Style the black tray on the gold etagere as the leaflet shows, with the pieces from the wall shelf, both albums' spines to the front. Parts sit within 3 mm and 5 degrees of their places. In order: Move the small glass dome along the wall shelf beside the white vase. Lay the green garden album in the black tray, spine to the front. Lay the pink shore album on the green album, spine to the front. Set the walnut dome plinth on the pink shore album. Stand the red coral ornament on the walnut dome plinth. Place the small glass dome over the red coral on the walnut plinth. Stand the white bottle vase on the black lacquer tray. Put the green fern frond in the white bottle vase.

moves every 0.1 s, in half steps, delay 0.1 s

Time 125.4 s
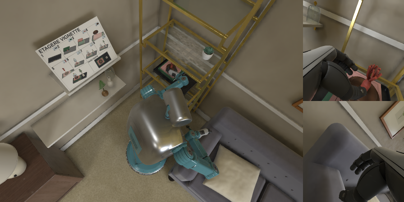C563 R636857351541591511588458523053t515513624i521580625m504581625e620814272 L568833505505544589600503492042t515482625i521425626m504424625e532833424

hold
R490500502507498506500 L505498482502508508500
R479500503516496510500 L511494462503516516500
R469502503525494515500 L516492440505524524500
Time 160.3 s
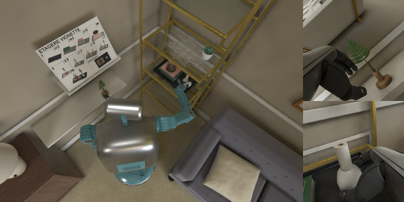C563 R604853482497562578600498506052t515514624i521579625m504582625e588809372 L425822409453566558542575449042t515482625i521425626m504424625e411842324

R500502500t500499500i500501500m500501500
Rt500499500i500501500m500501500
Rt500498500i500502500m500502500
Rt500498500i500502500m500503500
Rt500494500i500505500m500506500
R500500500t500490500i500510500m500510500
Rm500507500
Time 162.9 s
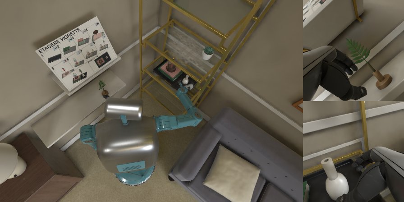C563 R604843470497562578600498506075t515501624i521591625m504592625e599800363 L425822409453566558542575449042t515482625i521425626m504424625e410842324

R427492489506478508500t500511500i500488500m500488500
R406492488507474510500t500510500i500488500m500488500
R398492488508472512500t500510500i500488500m500488500e498514481
R395490487508470512500t500510500i500495500m500493500e490532478
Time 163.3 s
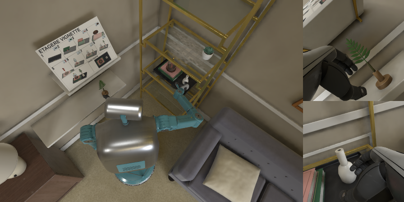C563 R589842468483559579598503519048t515514625i521576625m504577625e600799360 L425822409453566558542575449042t515482625i521425626m504424625e411842324

R395490487508468512500t500509500i500495500m500495500
R393490487508468512500t500503499i500496499
R394490489509470511500t501514496i500487497m500492498
R393490487509470511500t500501500i501500500m500499500e487520500
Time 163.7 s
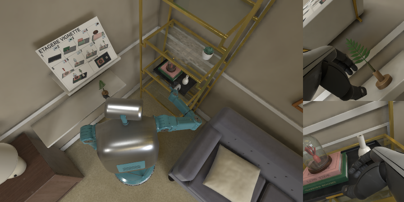C563 R566840465460552576591509541029t515525624i521568625m504569625e598805356 L425822409453566558542575449042t515482625i521425626m504424625e411842324

R394490485508468512500t501511498i500495499m500497499e488516503
R396488484508468514500t500495502i500506502m500502501e486518504
R395488482508470514500e483522506
R394486480508470512500e480522509
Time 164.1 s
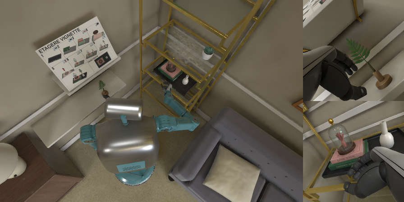C563 R542837462440543568578513561017t516532623i521563624m504566625e595810357 L425822409453566558542575449042t515482625i521425626m504424625e411842324

R394486480508468512500e478522510
R396486479508468512500e475524513
R396486479508470512500e473524517
R394486480508470512500e471524522
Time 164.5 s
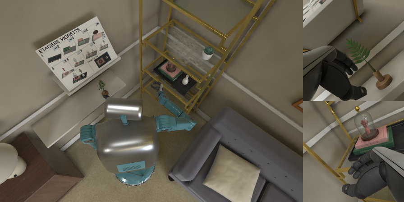C563 R519834457423533555562515577026t515526625i521567626m504567625e590815359 L425822409453566558542575449042t515482625i521425626m504424625e411842324

R394486480508468512500e468524526
R394488480508468512500e464522527
R394486480508470512500e460520532
R394486480508470512500e457518535
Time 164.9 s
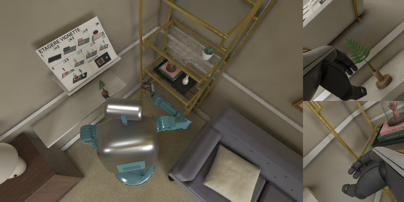C563 R496830452410524537541515590026t515526625i521567626m504567625e582820364 L425822409453566558542575449042t515482625i521425626m504424625e411842324

R394488480508470512500e455516541
R395486482508470512500
R397486481507470510500
R399488480507474510500
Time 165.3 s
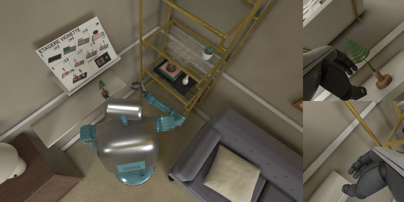C563 R472827448403514518519512597026t515526625i521567626m504567625e572824373 L425822409453566558542575449042t515482625i521425626m504424625e411842324

R403492481506478508500
R408494481505482506500
R412494481504484505500
R412494481502486505500
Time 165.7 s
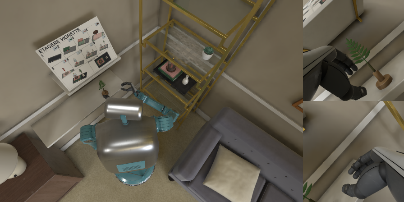C563 R451825443400507501502508600026t515526625i521567626m504567625e559826380 L425822409453566558542575449042t515482625i521425626m504424625e411842324

R414494480502486505500
R417494481504486505500e439498521
R431496483504488505500e449494519
R450496488502492504500
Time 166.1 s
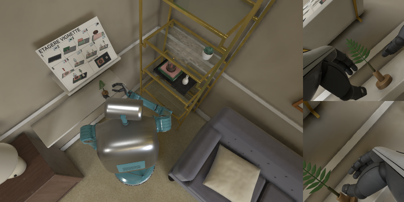C563 R433823438400503491491505599026t515526625i521567626m504567625e546827384 L425822409453566558542575449042t515482625i521425626m504424625e411842324

R473498495
hold
hold
hold
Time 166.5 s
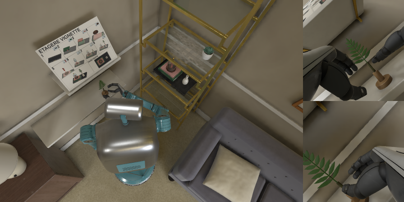C563 R426823437401502487487504599026t515526625i521567626m504567625e540827386 L425822409453566558542575449042t515482625i521425626m504424625e411842324

R490500498
R480500496
R469500494
R462502493
R462500493
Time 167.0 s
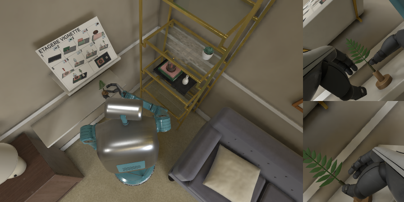C563 R422823436401502487487504599026t515526625i521567626m504567625e537827386 L425822409453566558542575449042t515482625i521425626m504424625e411842324

R469500494499500498500
R479500497
R488500497
R493500499
